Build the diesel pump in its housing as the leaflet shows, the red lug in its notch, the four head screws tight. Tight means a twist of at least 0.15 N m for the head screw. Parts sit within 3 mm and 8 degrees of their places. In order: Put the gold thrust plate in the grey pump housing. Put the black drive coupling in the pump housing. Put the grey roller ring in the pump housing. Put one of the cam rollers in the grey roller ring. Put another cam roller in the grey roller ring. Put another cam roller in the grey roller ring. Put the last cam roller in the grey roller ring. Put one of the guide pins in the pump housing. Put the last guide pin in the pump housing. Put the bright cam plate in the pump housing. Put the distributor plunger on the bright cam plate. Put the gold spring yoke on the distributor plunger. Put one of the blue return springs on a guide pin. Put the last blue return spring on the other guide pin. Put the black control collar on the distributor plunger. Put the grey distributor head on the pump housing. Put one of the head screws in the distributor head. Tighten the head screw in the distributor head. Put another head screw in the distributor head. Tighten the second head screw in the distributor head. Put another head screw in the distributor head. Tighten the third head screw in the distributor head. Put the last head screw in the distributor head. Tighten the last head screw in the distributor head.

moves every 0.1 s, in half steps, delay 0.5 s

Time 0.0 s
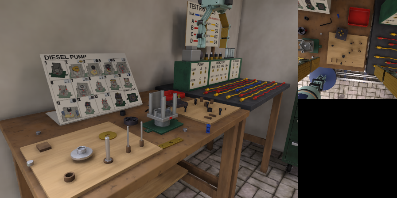C515 R569500467500600500574500567176e583340378

hold
R500504500
R500516500e500516500
R500532500e501534498
R500546500e500546500
R500554500e499548504
R500556500e498546506
R500548500e500544503
R500540500e501542498
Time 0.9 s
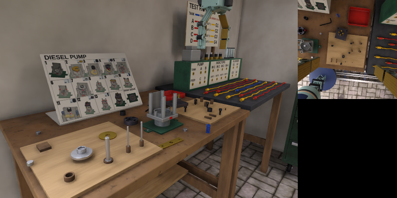C515 R569503467500600500574500567176e583341378

R500540500e500542497
R500542500e501542498
R500540500e501542498
R500534500e502540494
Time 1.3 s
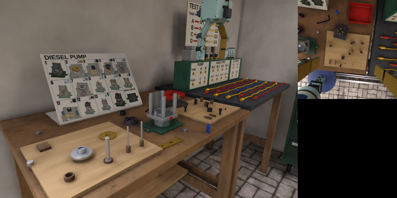C515 R569514467500600500574500567176e583351379

R500522500e500530493
hold
hold
hold
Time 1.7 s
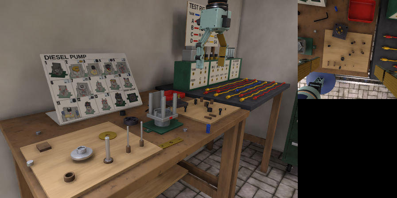C515 R569523467500600500574500567176e583360379

hold
hold
R485496489
R468492477500500500460
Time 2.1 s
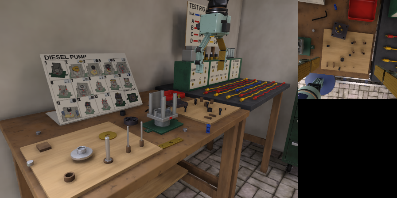C515 R569526467500600500574500567176e583366378

R440490457500500500460
R417492440500498500460
R400496430500498500460
R395500427499498502460
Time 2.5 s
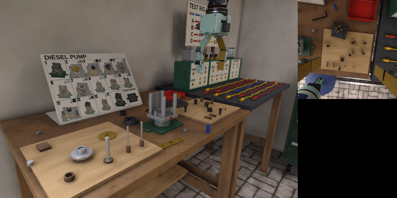C515 R569527467500600500574500567176e583366378

R395504424498500503460
R393506423498500503460
R393508423498498503460
R393508426496498505469
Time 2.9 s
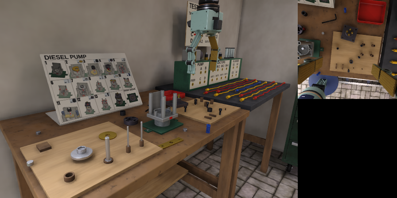C515 R555525457501600501574499567155e579363371

R395512424
R393516426496498505500
R392518424
R395520424
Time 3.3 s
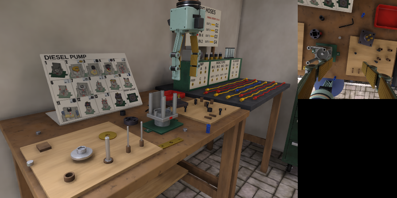C515 R535526443502600502574498567104e569361362

R396526425
R396530425
R397536428495498504500
R398542429
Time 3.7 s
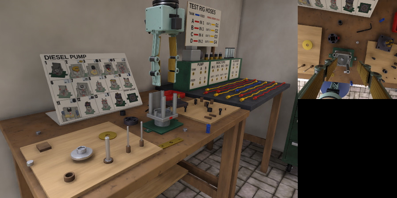C515 R510528425502600502573497568073e559360356

R403556433
R412566437
R433574452
R456574468
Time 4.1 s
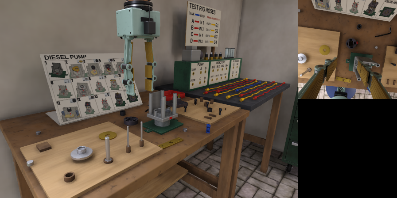C515 R487534409502600502573497568073e546363352

R478560486
R492540497
R500520500
R500506500499500504500
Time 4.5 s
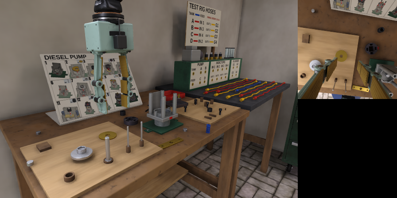C515 R468546395503600501572497569073e529369351

hold
hold
R499514502
R499528502
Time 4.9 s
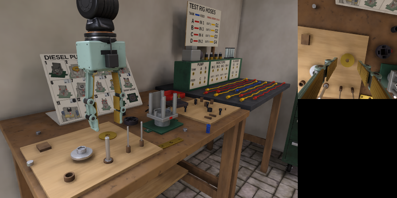C515 R464557392502600500572499569073e519376354

R498534503
R500530503
R500524503
R500518500
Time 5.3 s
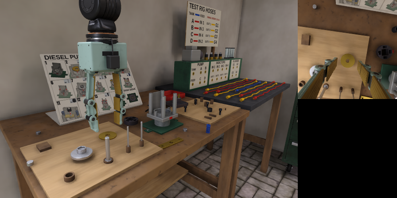C515 R464558392500600500572500569073e519376354

hold
hold
hold
R500502500500500500476
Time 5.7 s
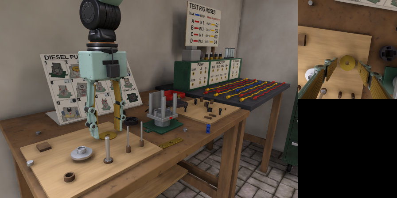C515 R464564393500600500572500569073e515379357

hold
R500500500
hold
hold
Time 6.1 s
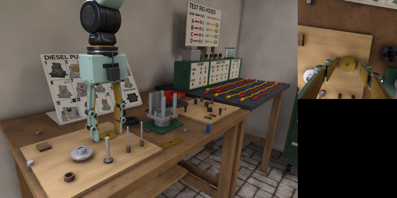C515 R464566393500600500572500569073e514380358

hold
hold
R500502500500500500490
hold
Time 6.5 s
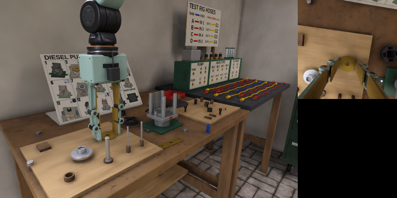C515 R464566393500600500572500569057e514380358

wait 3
R500482500
R503460502
R517426510
R533406519
R558400532
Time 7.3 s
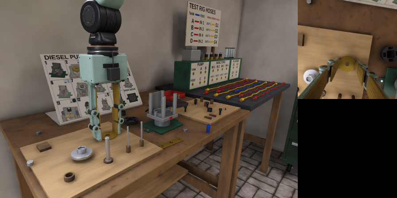C515 R464566393500600500572500569057e514380358

R576410545
R592428557
R599442561
R606456564
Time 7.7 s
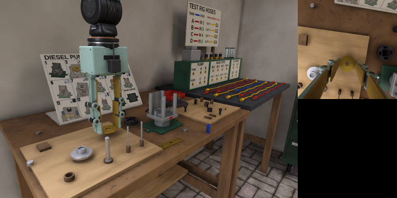C515 R465558393500600500572500569057e520375355

R609466564
R606482564
R596500559
R562530537
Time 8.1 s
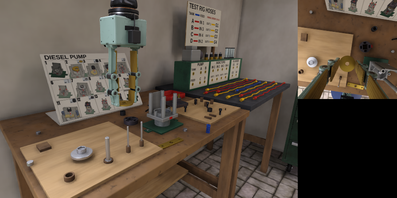C515 R480538402498600500572502569057e540365351

R528558515
R506574505
R500574500
R498560499
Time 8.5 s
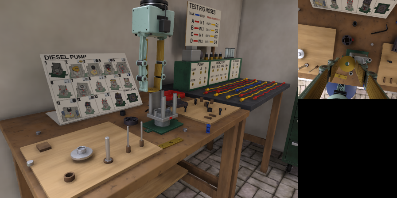C515 R502531415497600499572503569057e555360353

R500540500
R500518500
hold
hold
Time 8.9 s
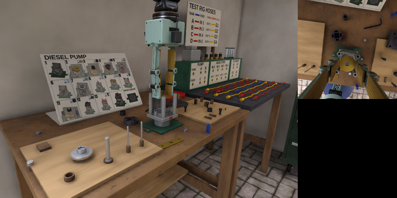C515 R511541421500600499572501569057e554364361

hold
R502504501
R502506501
R500506500
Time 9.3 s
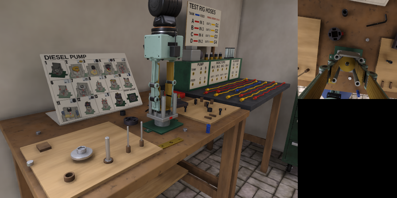C515 R511551421500600500572500569057e549368367

R500504500
hold
hold
R500502500500500500514
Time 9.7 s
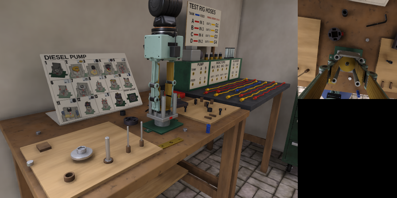C515 R511551421500600500572500569057e549368367

R500502500500500500506
hold
hold
R500498500
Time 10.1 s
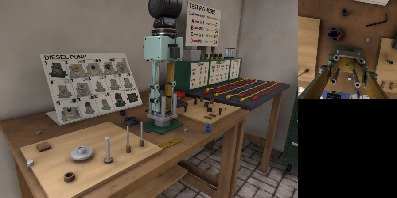C515 R511552421500600500572500569057e548368368

R500482500
R500460500
R500432500
R496416502500500500476
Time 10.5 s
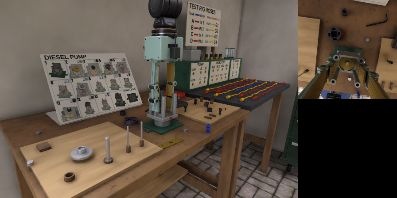C515 R511552421500600500572500569063e548368368

R479420515
R455444532
R424484554
R405516567
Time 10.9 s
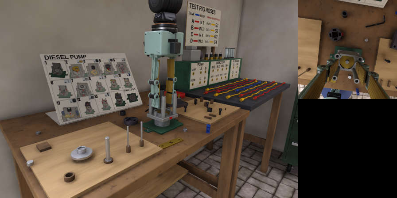C515 R511546421500600500572500569063e550367365

R395538574
R396548573
R399560568
R407570564
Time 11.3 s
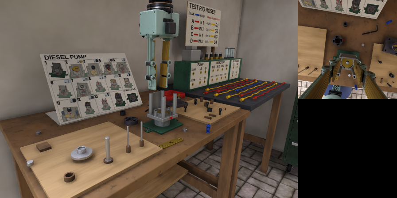C515 R505531425500600501572500569041e555362357

R428574549
R448574534
R472560519
R487542511
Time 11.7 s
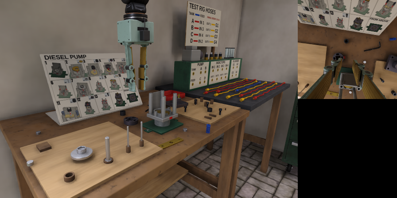C515 R483539440502600498572500569039e540373371

R496520502
hold
hold
hold
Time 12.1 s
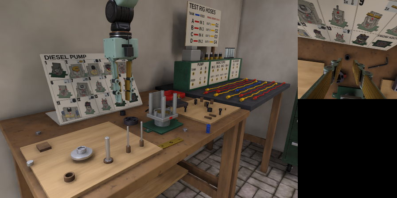C515 R470552449502600498572500569039e525388384

R500516500
R500528500
R502536501
R502530501
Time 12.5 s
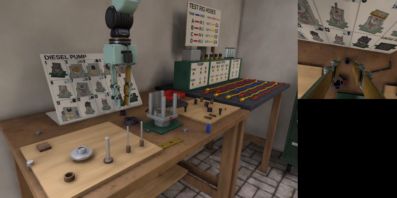C515 R469558450500600500572500569039e523391387

R500524500
R498518499
R500510500
hold
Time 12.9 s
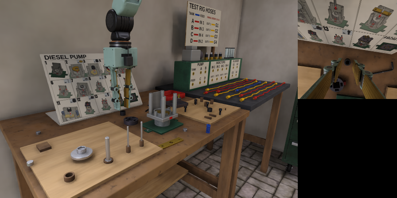C515 R469562450500600500572500569039e522392387

hold
R500498500500500500476
hold
hold
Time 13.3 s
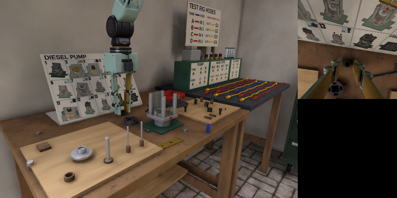C515 R469566450500600500572500569039e521395390

hold
hold
hold
hold
hold
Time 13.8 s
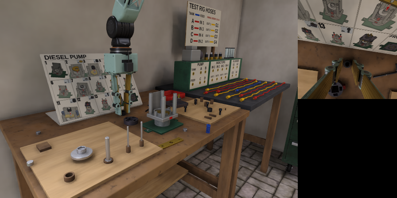C515 R469566450500600500572500569027e521395390

R500480500
R502456497
R518422486
R536404474
R560396457
R577406447498500499500
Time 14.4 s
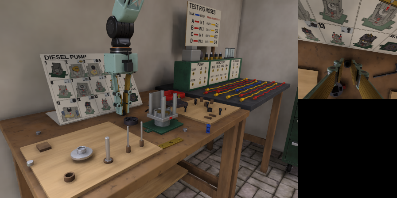C515 R469566450500600500572500569024e521395390

R589418438
R595428433
R601448428
R604470427
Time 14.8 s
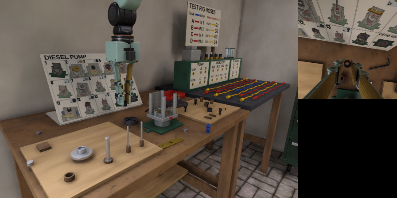C515 R471555449500600501572500569024e528385382

R590512437
R571552450
R539580474
R514578491
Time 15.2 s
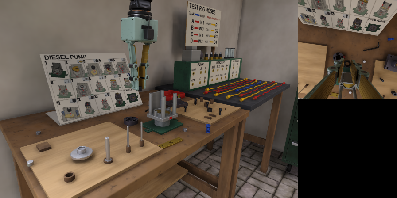C515 R490534435498600502572500569024e545368366

R503562500
R500542500
R500520500
hold
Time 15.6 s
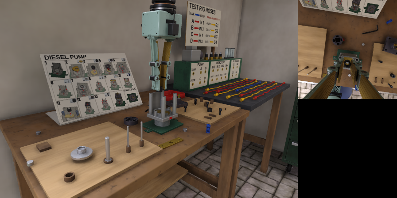C515 R509535422498600501572500569024e556362357

hold
hold
hold
R501502498
